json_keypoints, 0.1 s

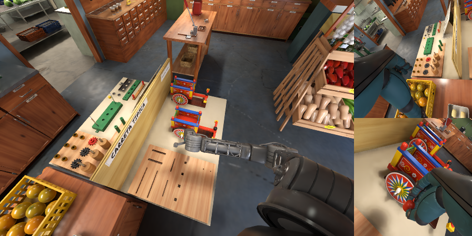R 410 -364 1049, 1 1 -100, 65 -76 0, 6, tips 15 35 123, 24 62 126, 6 51 124, -10 43 55. L 420 401 1541, 0 0 -100, -88 47 0, 96, tips 15 12 123, 21 -106 124, 4 -106 125, -13 -107 122. Base. Head -48 55. Camera 209 -54 1806, 39 -43 -81, -74 -67 0
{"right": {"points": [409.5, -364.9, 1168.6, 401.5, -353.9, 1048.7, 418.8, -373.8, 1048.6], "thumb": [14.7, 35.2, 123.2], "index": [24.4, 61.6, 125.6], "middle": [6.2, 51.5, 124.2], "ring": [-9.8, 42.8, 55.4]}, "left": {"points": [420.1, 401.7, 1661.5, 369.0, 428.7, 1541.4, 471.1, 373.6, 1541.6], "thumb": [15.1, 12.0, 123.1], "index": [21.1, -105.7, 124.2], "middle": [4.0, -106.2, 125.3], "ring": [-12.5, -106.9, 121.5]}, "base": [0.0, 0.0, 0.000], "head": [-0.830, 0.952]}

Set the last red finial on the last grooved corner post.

{"right": {"points": [417.0, -416.8, 1188.1, 412.1, -408.4, 1068.1, 423.3, -424.9, 1068.1], "thumb": [17.1, 48.2, 118.8], "index": [21.5, 48.5, 121.2], "middle": [6.3, 51.3, 124.3], "ring": [-9.8, 42.4, 55.6]}, "left": {"points": [419.9, 401.8, 1661.3, 368.8, 428.9, 1541.3, 470.9, 373.8, 1541.4]}, "base": [0.1, 0.0, 0.000]}
